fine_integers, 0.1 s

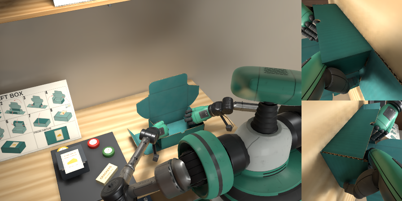R 519 -67 900, 72 -4 -69, 0 100 -5, 28, tips 15 26 124, 21 70 126, 4 68 126, -13 68 121, -28 71 109. L 531 137 881, 77 5 -63, 0 100 8, 0, tips 13 -38 123, 23 -52 125, 4 -50 124, -12 -49 120, -28 -50 109. Base. Camera -448 554 1912, 73 -30 -61, -41 -91 -4
51876,-6743,89954,-257,23320,-602,2831,1481,2551,12424,2083,7007,12571,430,6757,12577,-1281,6849,12147,-2760,7064,10948,53136,13662,88140,445,22549,962,0,1298,-3824,12335,2255,-5177,12515,444,-4997,12421,-1198,-4865,12019,-2768,-4976,10919,0,0,0

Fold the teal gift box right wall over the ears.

52329,-7519,89524,-119,23315,-280,2098,1472,2929,12424,2096,6829,12540,430,6157,12477,-1281,6350,12147,-2760,6564,10948,53180,13763,87410,511,22545,1048,0,1898,-6824,10935,2000,-3696,11815,444,-4297,12121,-1206,-4727,11986,-2759,-4973,10919,3,1,3
